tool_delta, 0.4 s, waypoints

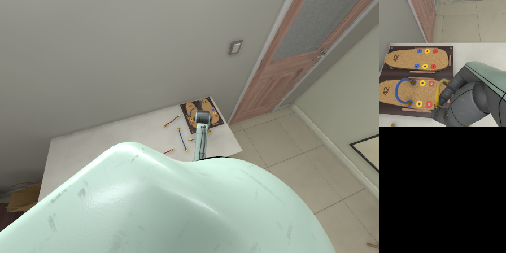R 47 749 481, -53 72 44, 83 55 9, 0, tips 24 43 149, 23 70 151, 8 54 76, -14 52 67. Base. Head 43 60. Camera 1721, 0 87 50, 100 0 0

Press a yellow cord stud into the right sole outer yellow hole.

R554524532494539534500t501525490i503473489m500500500r500500500 B500500500
